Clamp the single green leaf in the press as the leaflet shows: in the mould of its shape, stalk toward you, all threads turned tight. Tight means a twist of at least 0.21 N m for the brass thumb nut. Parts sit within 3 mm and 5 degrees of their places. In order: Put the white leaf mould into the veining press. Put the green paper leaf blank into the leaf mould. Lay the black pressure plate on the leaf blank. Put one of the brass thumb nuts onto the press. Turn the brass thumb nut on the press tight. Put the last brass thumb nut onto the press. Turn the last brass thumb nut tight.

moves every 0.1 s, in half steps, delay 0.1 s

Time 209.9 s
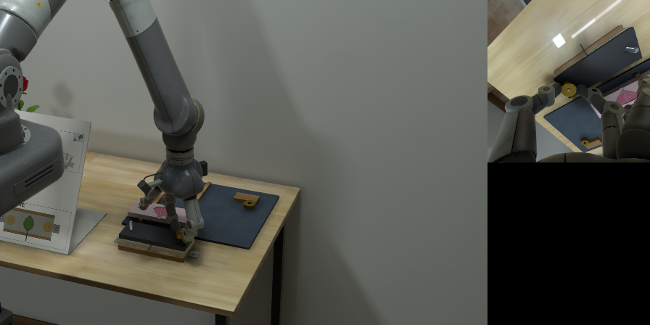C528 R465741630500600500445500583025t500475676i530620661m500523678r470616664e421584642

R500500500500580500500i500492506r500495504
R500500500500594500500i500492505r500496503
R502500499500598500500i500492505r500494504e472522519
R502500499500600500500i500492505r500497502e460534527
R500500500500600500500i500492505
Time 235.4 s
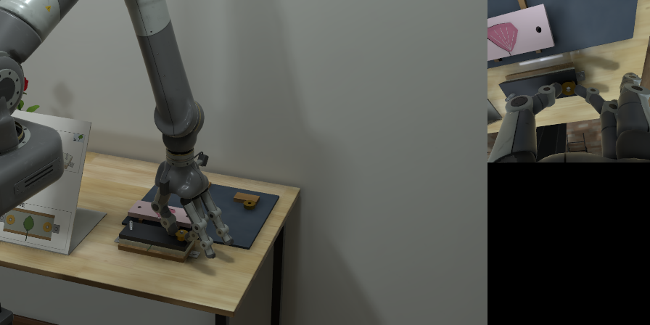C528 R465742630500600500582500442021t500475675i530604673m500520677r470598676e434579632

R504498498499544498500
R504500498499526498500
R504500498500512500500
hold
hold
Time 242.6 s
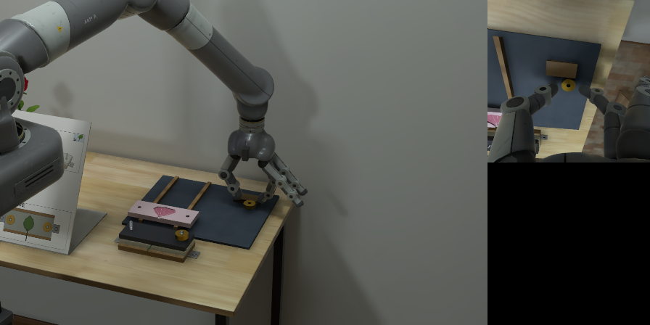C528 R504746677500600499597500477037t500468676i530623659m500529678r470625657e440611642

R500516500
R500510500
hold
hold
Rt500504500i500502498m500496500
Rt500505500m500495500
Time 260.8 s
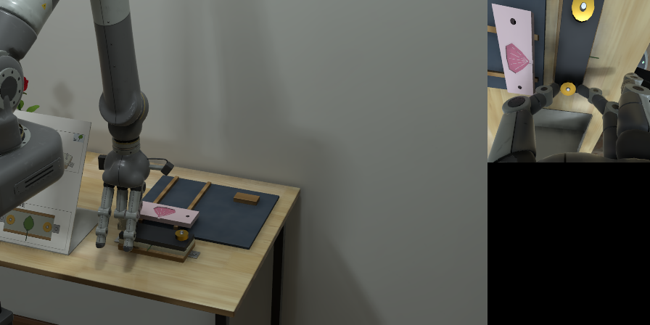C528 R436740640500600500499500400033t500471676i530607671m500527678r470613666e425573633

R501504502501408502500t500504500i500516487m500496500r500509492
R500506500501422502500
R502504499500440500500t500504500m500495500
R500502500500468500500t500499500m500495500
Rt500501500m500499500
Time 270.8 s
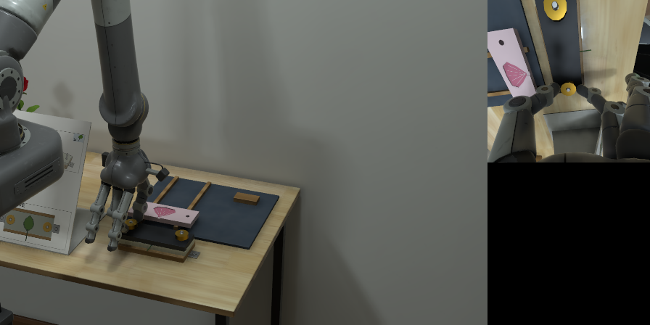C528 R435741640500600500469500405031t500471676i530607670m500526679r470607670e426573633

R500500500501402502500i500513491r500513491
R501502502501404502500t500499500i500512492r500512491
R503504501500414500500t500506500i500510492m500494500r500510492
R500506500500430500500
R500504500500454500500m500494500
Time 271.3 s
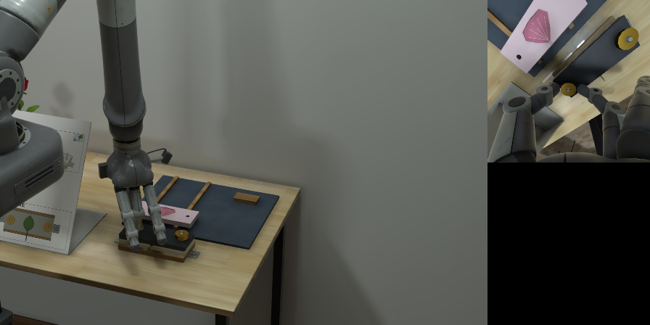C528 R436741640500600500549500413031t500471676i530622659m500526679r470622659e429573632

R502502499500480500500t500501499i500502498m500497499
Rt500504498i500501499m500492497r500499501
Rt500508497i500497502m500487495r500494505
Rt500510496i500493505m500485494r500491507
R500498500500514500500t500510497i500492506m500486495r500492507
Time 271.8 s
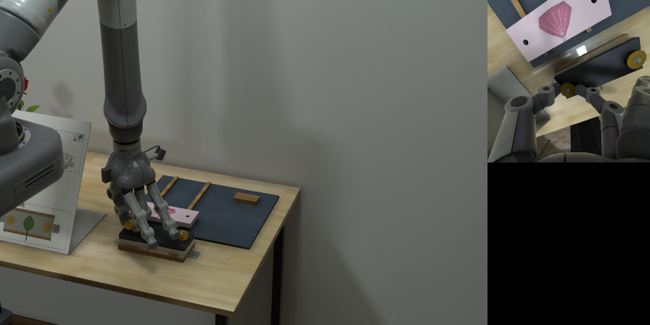C528 R436742640500600500567500426023t500474676i530620661m500521678r470623658e429574632

R499498498500538500500i500495504r500492506
R499498498500564500500i500498501r500492506
R499498498500584500500r500492505
R497498499500594500500i500499500r500492505
R497498499500596500500t500510497i500495503r500492505
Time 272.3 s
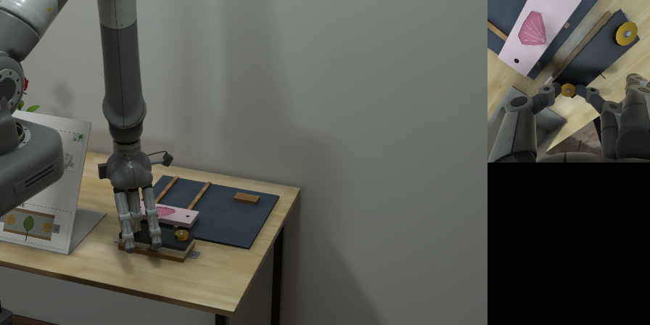C528 R436742640500600500518500402023t500475676i530608670m500521678r470609669e429574632

R498500501500598500500i500493504r500492504
R498500501500598500500
R498498501500586500500t500505499i500499500m500493498r500499500e458502524
R498498501500570500500t500499500i500505497m500499500r500505498
Rt500498500i500505497m500501500
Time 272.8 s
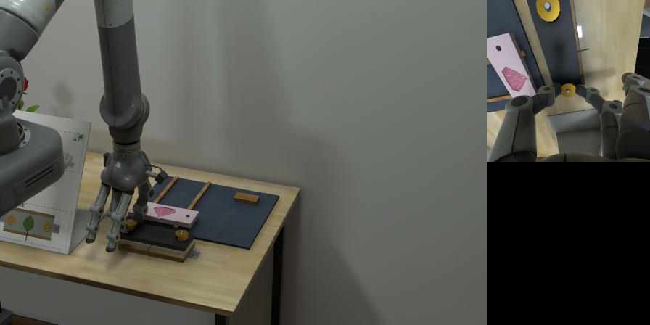C528 R436742640500600500435500424023t500475676i530603673m500522678r470601673e423574636

R500496500500482500500t500497500m500502500
R500494500500440500500t500497500m500504500
R499496498500416500500
R501498497500404500500t500499500i500504497m500503500r500504497
R504498498500402500500i500511493r500510493
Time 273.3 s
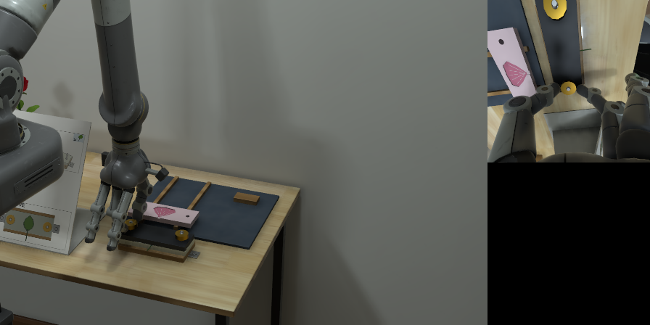C528 R435741640500600500469500405031t500471676i530607670m500526678r470605672e427573633

R501500502500402500500i500513490r500515489
R501502502500404500500t500499500i500511491r500513490
R502504499500414500500t500505500i500507494m500494500r500511491
R502504499501428502500
R500504500501452502500t500505500m500494500
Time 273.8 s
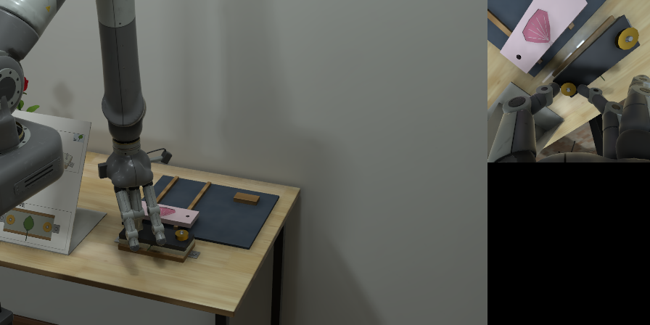C528 R436741640500600500549500413031t500471676i530618663m500526678r470621660e429574632

R500502500500482500500t500501499m500498499
Rt500504498i500500499m500493497r500499501
Rt500508497i500496504m500488495r500495504
Rt500510497i500493506m500485495r500492507
R500498500500514500500i500492506r500492506
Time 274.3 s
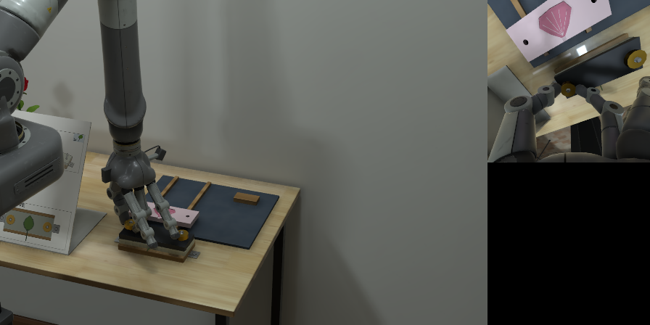C528 R436742640500600500567500426024t500474676i530622659m500522678r470623658e430574632

R499498498500538500500i500492506r500492506
R499498498500564500500i500492506r500492506
R499500498500584500500i500492505m500486495r500492505
R498500501500594500500i500492505r500492505
R498498501500596500500i500492505r500492505
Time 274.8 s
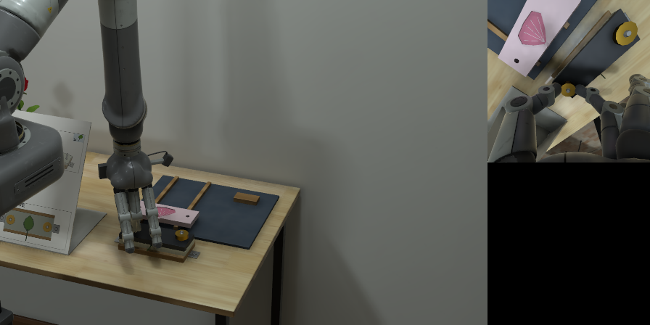C528 R436742640500600500527500404023t500475676i530611668m500521678r470611668e430574632

R498498501500596500500i500492505r500492505
R498500501500596500500i500492504r500493504
R498500501500588500500t500505499i500498501m500493498r500499501e458504524
R498498501499572498500t500499500i500505497m500499500r500505497
R498498501499532498500t500498500m500501500r500505497
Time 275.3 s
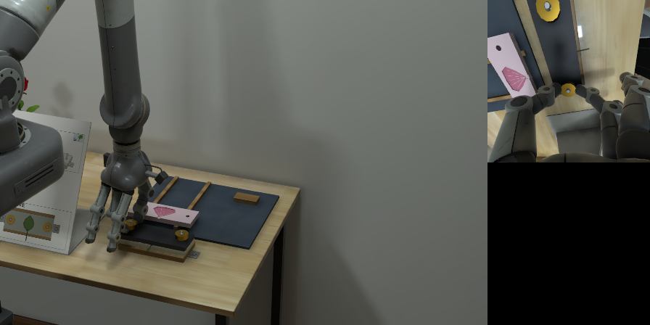C528 R435742640500600500435500424024t500474676i530600674m500522678r470602674e423574635

R500496500498482501500t500497500m500503500
R502494499498440501500t500497500m500504500
R500496500500414500500
R501498497501404502500t500499500i500508495m500503500r500508495
R504498498501402502500i500513491r500513491
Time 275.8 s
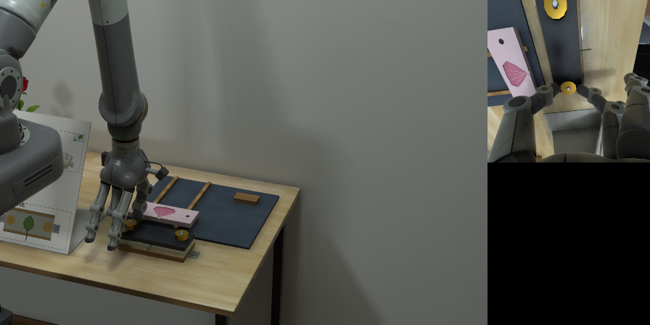C528 R435741640500600499470499405032t500471676i530606671m500526678r470606671e425573634

R500500500500404500500i500515489r500513490
R500502500500404500500i500511491r500511491
R500504500501412502500t500505500i500508493m500494500r500509493
R502504499501430502500
R502504499500454500500t500505500
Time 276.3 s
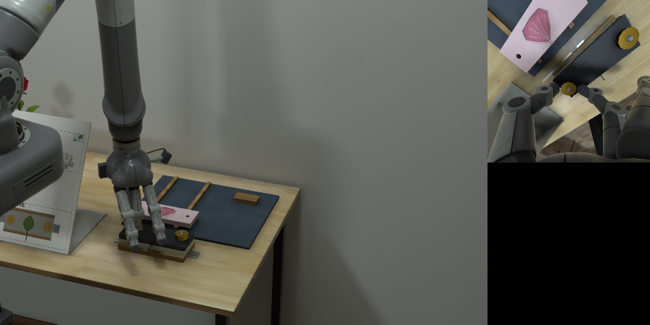C528 R436741640500600499556500417029t500472676i530623658m500525678r470623658e429574632

R500502500500480500500t500501500m500499500
Rt500504499i500499501m500494498r500498502
Rt500508497i500495504m500488495r500494505
Rt500510496i500493506m500484494r500493506
R500500500500516500500i500492506m500486495r500493506
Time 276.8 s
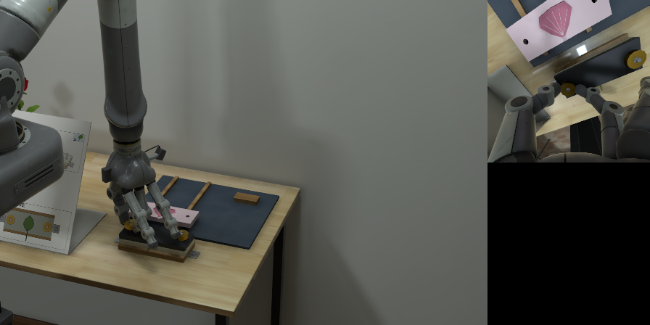C528 R436742640500600499567500426024t500474676i530622659m500522678r470621660e429574632

R500498500500538500500t500510497i500492506m500486495r500492506
R500498500500562500500i500492506r500492506
R500500500500584500500i500492505r500492506
R500500500499594498500i500492505r500492505
R497498499499598498500i500492505
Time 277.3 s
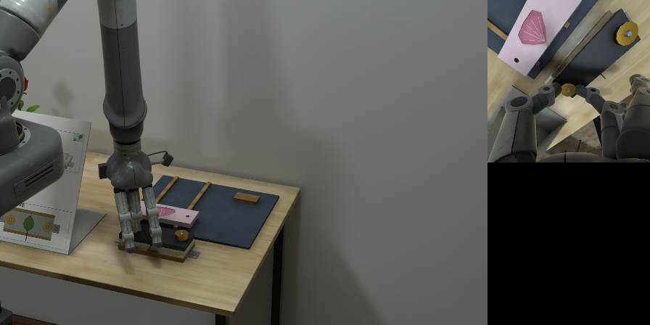C528 R436742640499600500518500402023t500475676i530609668m500521678r470611668e428574633

R497498499500598500500i500492504r500497502
R500500500500596500500i500492504r500495502
R500500500500586500500t500505499i500498501m500493498r500498501
R498498501499570498500t500500499i500505498m500500501r500501500
Rt500498500i500506497m500501500
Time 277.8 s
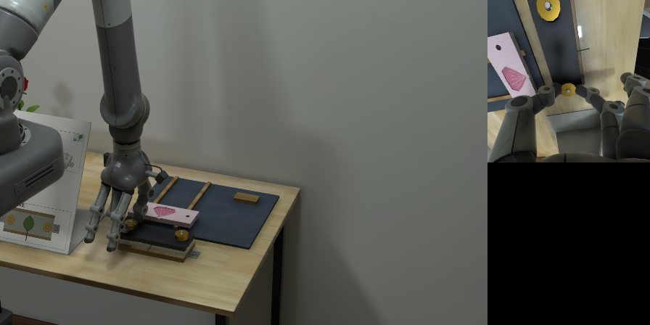C528 R435742640499600500435500424024t500474676i530601673m500522678r470603673e422574636

R500496500500482500500t500497500m500502500
R500494500500440500500t500497500m500503499r500501499
R501496497500416500500r500503498
R501498497500404500500t500499500i500505497m500503500r500509494
R502498499501402502500i500511493r500508494
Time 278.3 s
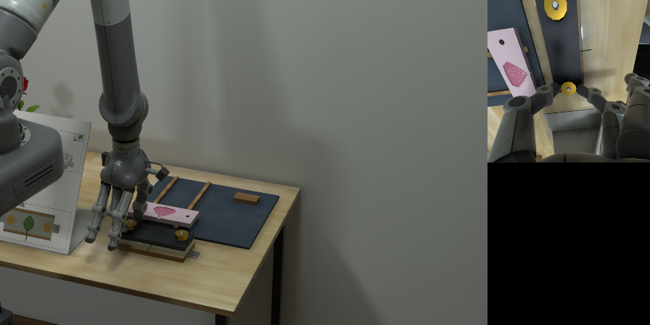C528 R435741640500600499470499405031t500471676i530606670m500525678r470606672e426573633

R500500500501404502500i500514490r500513490
R500502500500404500500i500511492m500501500r500511491
R502504499500412500500t500505500i500510492m500495500r500514489
R501504502500430500500i500506495m500495500
R501504502500454500500t500505500
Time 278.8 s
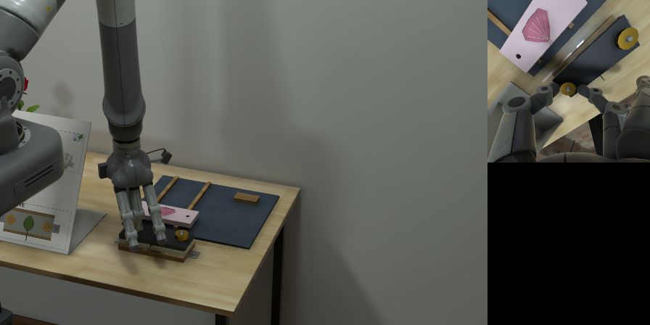C528 R436741640500600499556500417029t500472676i530623658m500525678r470619662e429574632

R500502500501480502500t500501500m500499500
Rt500504499i500499501m500494498r500502498
R499500498500502500500t500507497i500494505m500489496r500497502
Rt500510497i500493506m500485495r500493506
R500500500i500492506r500492507
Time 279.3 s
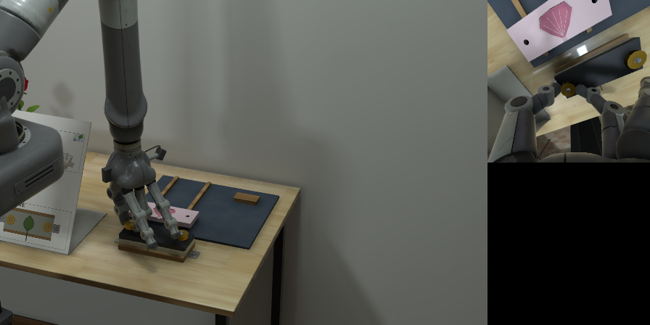C528 R436742640500600500567500426025t500474676i530621659m500522678r470619662e430574632

R500500500500514500500i500492506r500494505
R499500498500538500500i500492506r500495504
R499498498500562500500i500492505r500496503
R499498498500582500500i500492505r500497502
R499500498500594500500t500510497i500492505r500498501
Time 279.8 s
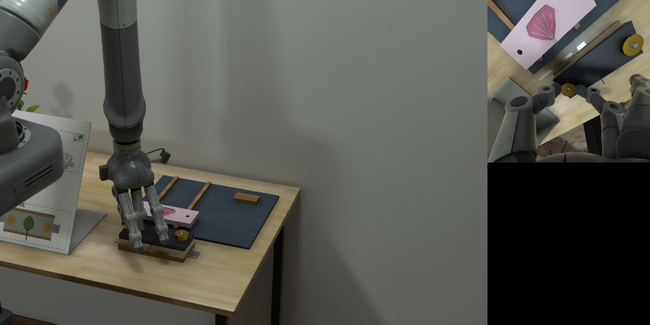C528 R436741640500600500537500407024t500474676i530609668m500522678r470610669e429574632

R497500499500596500500i500492505
R498500501500596500500i500492504r500498501
R498500501500596500500i500492504r500496503
R498500501500586500500t500505499i500498501m500493498r500498501e462502522
R498500501500570500500t500499500i500505498m500499500r500501499e449502528
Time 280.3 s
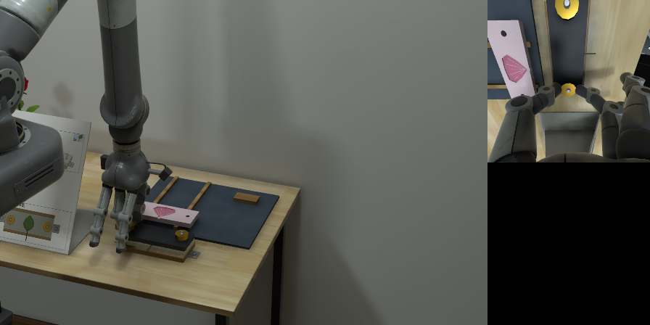C528 R436742640499600500447500415024t500475676i530598675m500522678r470607671e426574634

R498498501t500498500m500501500r500503498
R500496500498482501500t500497500m500503500r500502499e499496498
R502494499500440500500t500497500m500503500e514494488
R502496499500416500500r500504497e521494485
R501498497500404500500t500499500i500507495m500502500r500508494
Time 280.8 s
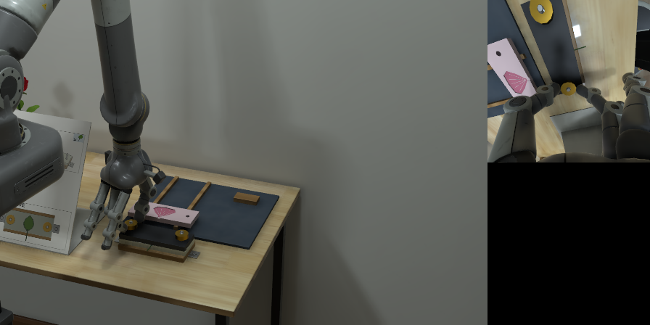C528 R435741640500600500452500412031t500471676i530603672m500525678r470606672e425573634

R502498499500398500500i500514491m500502500r500509493
R502500499500402500500i500516489
R501502502500404500500i500513490r500516487
R501504502500414500500t500506500i500509492m500495500r500516487
R500504500501430502500
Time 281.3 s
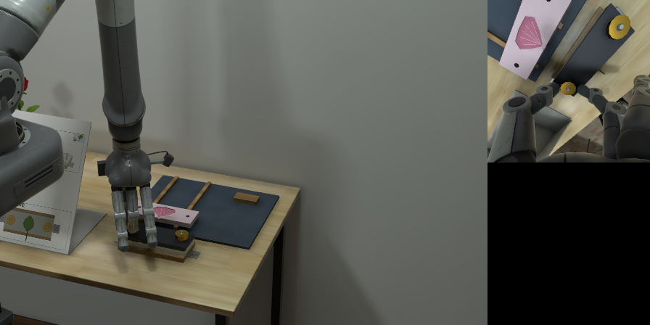C528 R436741640500600499543499410033t500470676i530620661m500527678r470613667e428574632

R500504500501454502500t500506500m500495500
R500502500500482500500t500502499m500499499
Rt500505498i500498502m500494498r500504496
Rt500508497i500495505m500488496r500500499
Rt500510497i500493506m500484495r500496503
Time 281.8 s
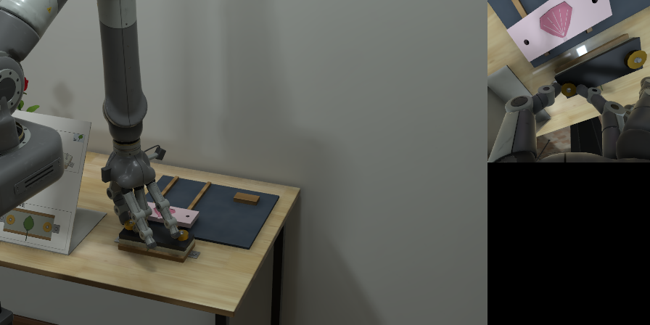C528 R436742640500600499567500426026t500474676i530624658m500524678r470619662e429574632

R501500497500514500500t500510497i500492506m500485495r500494504
R499500498500538500500i500492506r500495503
R499500498500562500500i500492506r500498502
R499500498500582500500i500492505r500501500
R499500498500594500500i500492505
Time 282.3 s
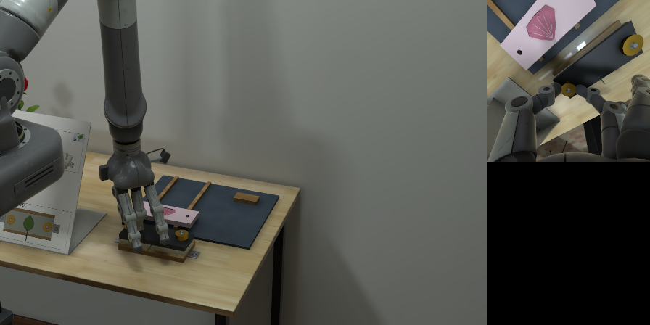C528 R436742640500600500537500407024t500474676i530612667m500522678r470607671e429574632

R497500499500596500500i500492505
R497500499500596500500i500492505
R497500499500596500500i500492505r500500499
R498500501500586500500t500505498i500498501m500493498e463502521
R498500501500570500500t500501500i500505497m500500501r500501499
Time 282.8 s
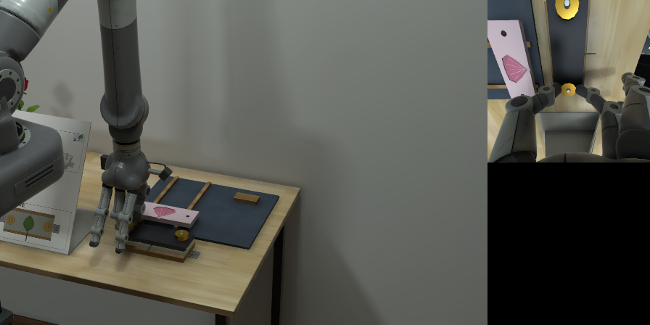C528 R436742640500600500447500415024t500474676i530600674m500522678r470606672e426574633

R498498501t500498500m500502500
R500496500498482501500t500497500m500503500r500505497
R502494499498440501500t500497499m500503499e503496496
R497496499500416500500t500498500e530492480
R502496499502406499500i500505497r500506496
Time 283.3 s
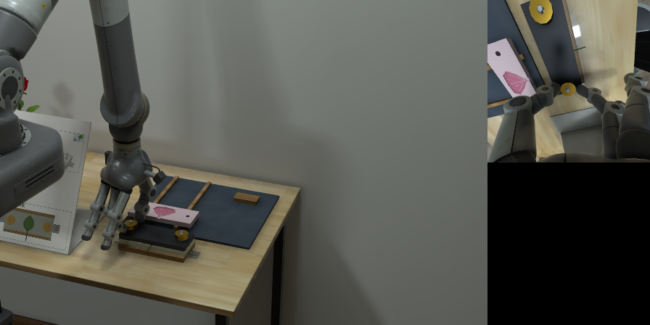C528 R435741640500600499453499412031t500471676i530606671m500526678r470606671e425573633

R502498499500404500500i500512492m500501500r500511492
R501500502500404500500i500514490r500511492
R500502500500404500500i500512491r500510492
R502504499501414502500t500506500i500509492m500496501r500509492
R502506499501430502500
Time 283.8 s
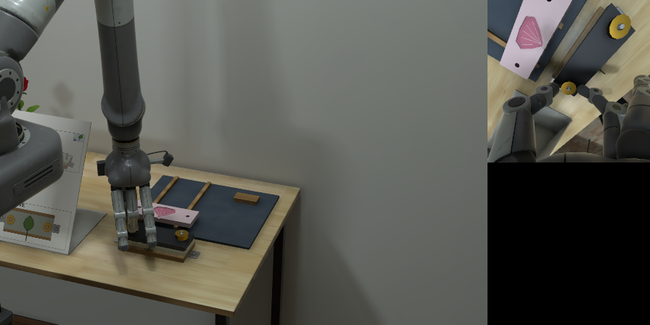C528 R436741640500600499543499410033t500470676i530621661m500527678r470618663e429573632

R500504500500454500500t500506500m500495500
R500502500500480500500t500500499m500494500
Rt500504499m500495499
Rt500507497i500497503m500490496r500502498
Rt500512496i500494505m500486494r500497502
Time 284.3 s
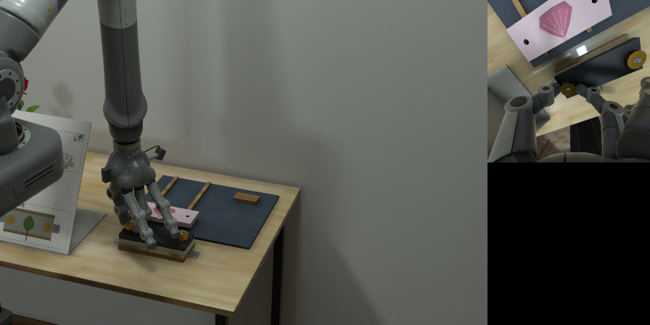C528 R436741640500600500567500426026t500473676i530624657m500523679r470620661e430574631

R500500500500514500500i500493506m500486494r500494505
R500498500500538500500i500492506r500493505
R499498498500564500500i500492506m500486495r500496503
R499500498500584500500i500492506r500496502
R497500499500594500500i500492505r500495503
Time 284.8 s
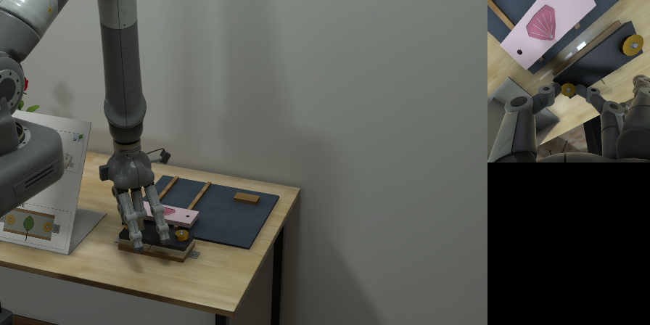C528 R436742640500600500536500407024t500474676i530614665m500522678r470611668e430574631

R498498501500596500500i500492505
R498498501500594500500i500492505r500494504
R498500501500594500500i500492505r500494503
R498500501500586500500t500505499i500498501m500493498r500498501
R498498501500572500500t500499500i500504497m500499500r500504498e455502525
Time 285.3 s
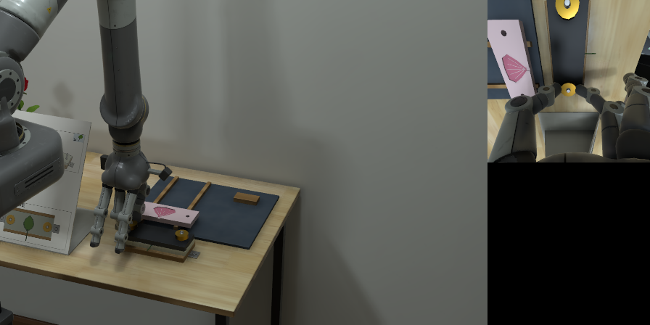C528 R436742640500600500448500415024t500474676i530602673m500522678r470602673e428574632

R500498500498534501500t500498500m500501500r500505497
R500496500499482498500t500497500m500503500e490498503
R501494497499440498500t500497500i500502499m500503500e525492483
R504494495500416500500m500503500
R500498500501404502500t500499500i500504498m500502500r500504498
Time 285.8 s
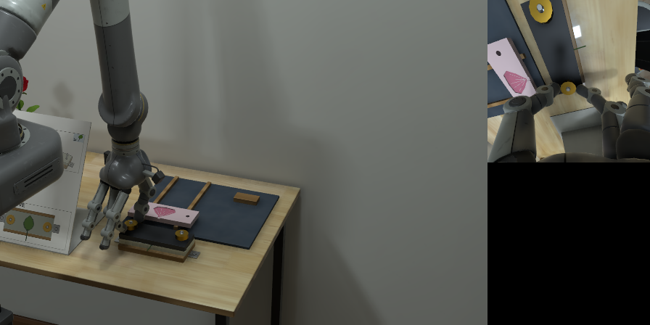C528 R436741640500600500453500412031t500471676i530607669m500525678r470607670e426573633

R498500501500404500500i500510494m500502500r500510493
R500500500500404500500i500512492r500512491
R502502499500404500500i500511492r500506495
R503504501501414502500t500506500i500508493m500495500r500511490
R501504502501430502500
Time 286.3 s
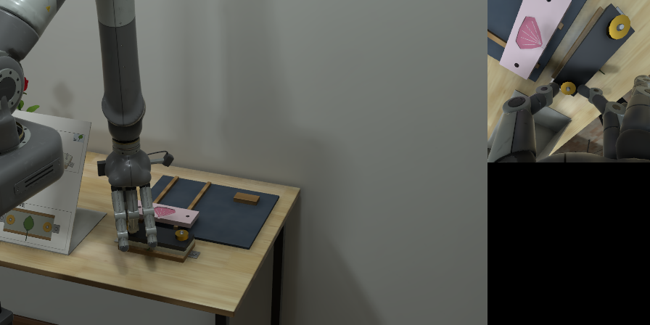C528 R436741640500600500543500410033t500470676i530621660m500527678r470614666e429574632

R500504500500454500500m500495500
R499502498500482500500t500501500m500495500
Rt500503499m500497499r500506495
Rt500507498i500500499m500491497r500503497
R500500500t500511497i500496503m500487495r500498501
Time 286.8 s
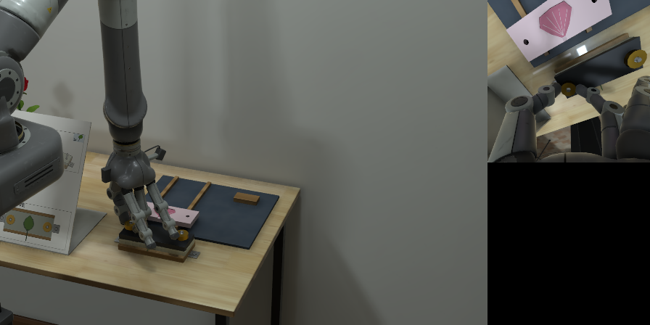C528 R436741640500600500567500426025t500474676i530622660m500522678r470621661e430574631

R500500500500514500500t500511496i500493506m500486495r500492506
R500500500500538500500t500511496i500494505m500485495r500492506
R499498498500562500500i500495503r500492506
R499498498500584500500i500496503r500492505
R499500498500596500500i500497502r500492505
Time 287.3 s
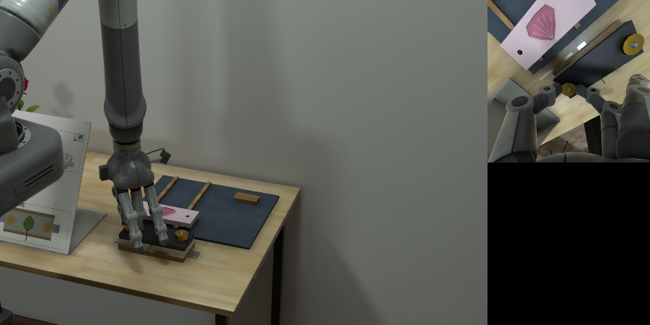C528 R436742640500600500544500410022t500476676i530611668m500522678r470613666e430574631

R499500498500598500500r500492505
R499498498499598498500r500492505
R497498499498598501500r500492505
R498500501500588500500t500506499m500493498r500498501
R498500501500572500500t500501500m500501500r500505497e470502515
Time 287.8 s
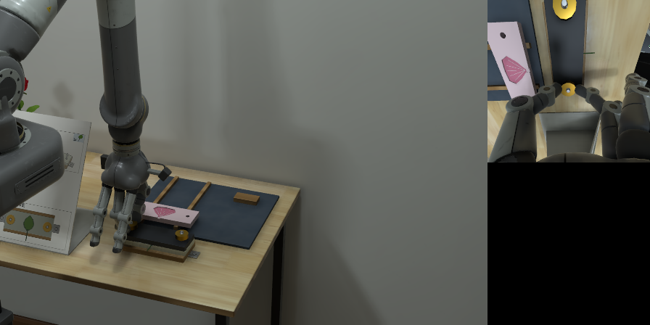C528 R436742640499600500452499412022t500475676i530608670m500521678r470601674e427574633

R500498500t500499500m500502500
R500496500500482500500t500497500m500503500
R499496498499438498500t500496500m500503500
R501496497500414500500m500503500
R500496500500404500500t500497500
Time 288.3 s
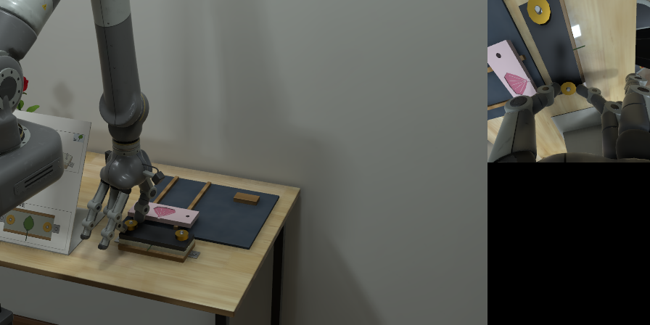C528 R435741640500600500451500413030t500471676i530608670m500525678r470606671e425573633

R500498500500402500500t500499500i500504498m500502500r500504497
R500500500501402502500i500510493r500511492
R502502499501402502500i500512491r500514490
R503504501500412500500t500507500i500513489m500494500r500515489
R501504502500428500500m500494500
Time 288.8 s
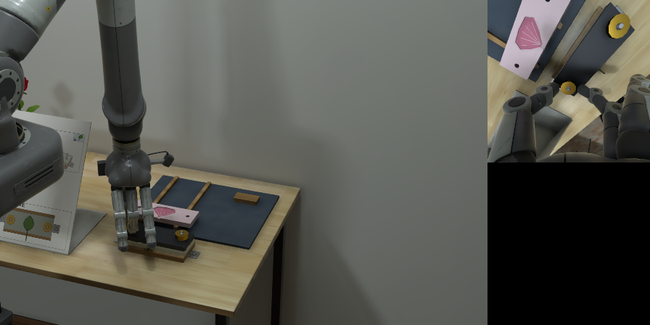C528 R436741640500600500543500410034t500470677i530617664m500527678r470617663e429573632

R500504500500454500500m500494500
R499502498500482500500t500502499m500494499r500501499
Rt500505498i500503497m500494498
Rt500509497i500499500m500489496r500496503
R500500500t500512496i500495504m500485494r500493506
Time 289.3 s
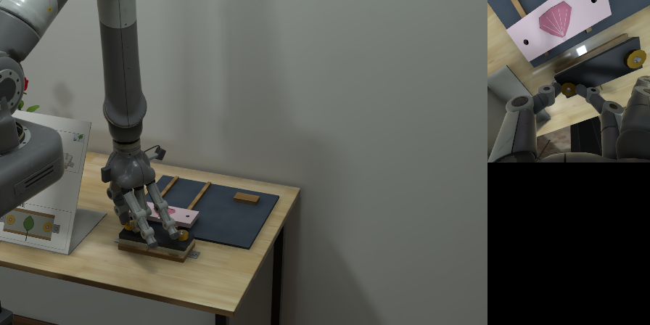C528 R436741640500600500567500426024t500474676i530621660m500522678r470624657e429574632

R500500500500514500500i500493505r500493506
R500500500500540500500i500494504r500492506
R499500498500568500500i500496503r500492506
R499500498500592500500r500492506
R499500498500594500500t500506499m500493498r500499501
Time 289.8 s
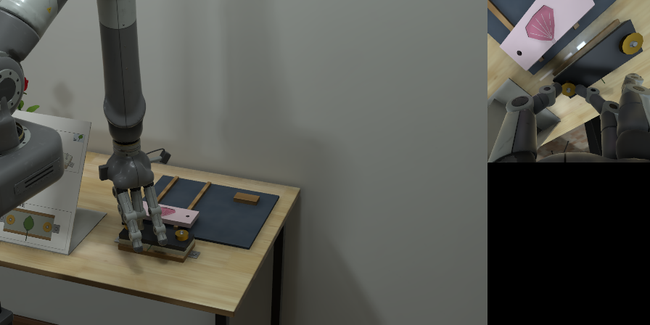C528 R436742640500600500533500406022t500476676i530607671m500521678r470613666e429574632

R499500498500578500500t500501500m500500501r500504497
R499498498t500498500m500502500
R500496500500482500500t500497500m500503500r500504497
R500496500500436500500t500497499m500504499
R500498500500408500500t500497500m500504500
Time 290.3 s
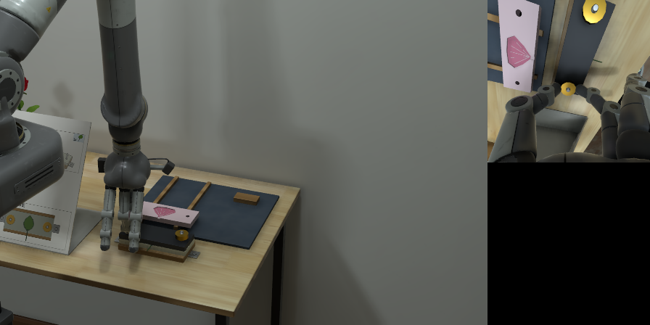C528 R436741640500600500497500400027t500473677i530609670m500523678r470615665e428574632

R502500499500406500500t500506500i500516487m500495500r500509493
R503504501500420500500t500506500m500495500
R500504500500448500500i500513489m500495500
R500502500500478500500t500502499m500499499
Rt500505498i500502498m500493498r500499501
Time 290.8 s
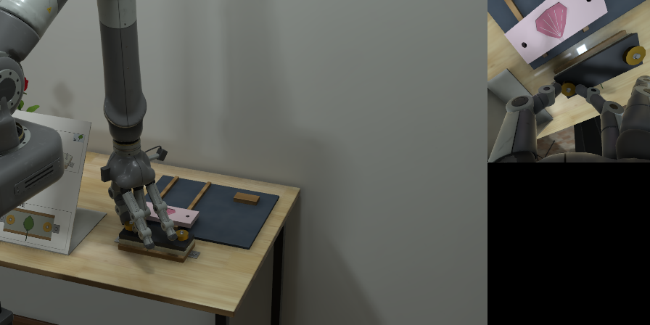C528 R436741640500600500567500425025t500475677i530622660m500523678r470624658e429574632

Rt500509497i500498502m500487496r500493506
Rt500511496i500494505m500484495
R499500498500516500500t500517493i500494505m500476490r500492506
R499500498500542500500t500524490i500493505m500467484r500492506
R499500498500570500500t500524490i500494505m500466483r500492506
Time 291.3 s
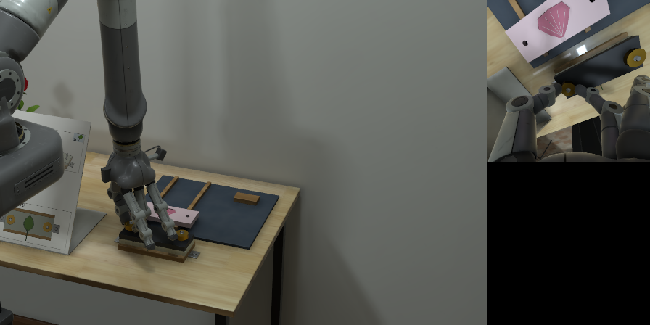C528 R436742640500600500560500420022t500476676i530616665m500521678r470616664e429574632

R499498498500594500500t500524490i500495504r500492505
R499498498500596500500t500512496i500500501m500482494r500498501
R499498498500582500500t500499500i500503498m500500501r500505497
R499498498500538500500t500498500m500502500
R500496500500480500500t500498500m500503500
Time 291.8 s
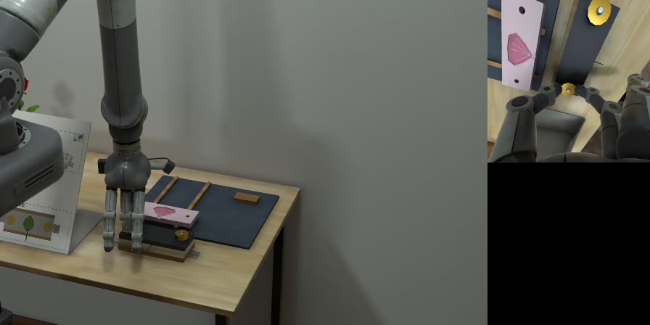C528 R436741640500600500486500401024t500474676i530613667m500522678r470613666e428574632

R500496500500434500500t500497499m500504499r500501499
R500498500500406500500r500499500
R500500500500402500500t500501500i500510491m500495500r500510491
R501502502500418500500t500499500m500496500r500512490
R501504502500446500500
